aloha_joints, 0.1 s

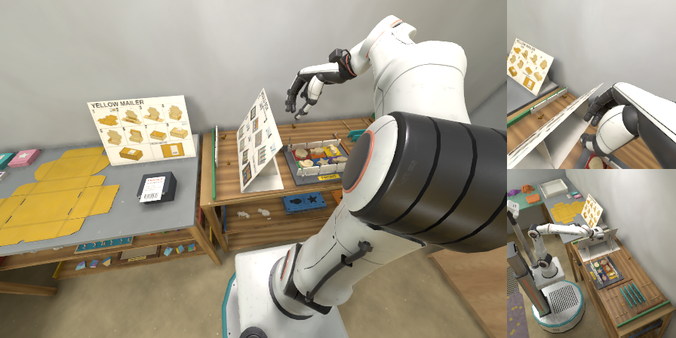R joints 32 -2 96 19 84 -72, 555 -100 312, -1 33 -94, 97 22 7, 26, tips 21 39 177, 34 87 178, 9 86 178, -14 57 94, -30 55 85. Torso joints 389. Base. Camera 17 143 652, 64 -10 -76, -16 -99 0
[0.562, -0.032, 1.678, 0.329, 1.465, -1.265, 0.19, 0.021, 0.039, 0.177, 0.034, 0.087, 0.178, 0.009, 0.086, 0.178, -0.014, 0.057, 0.094, -0.030, 0.055, 0.085, 0.389, 0.000, 0.000, 0.000]

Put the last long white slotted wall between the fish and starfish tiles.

[0.435, -0.008, 1.656, 0.354, 1.396, -1.222, 0.17, 0.021, 0.041, 0.177, 0.034, 0.085, 0.178, 0.009, 0.084, 0.177, -0.014, 0.057, 0.094, -0.030, 0.056, 0.084, 0.389, 0.000, 0.000, 0.000]
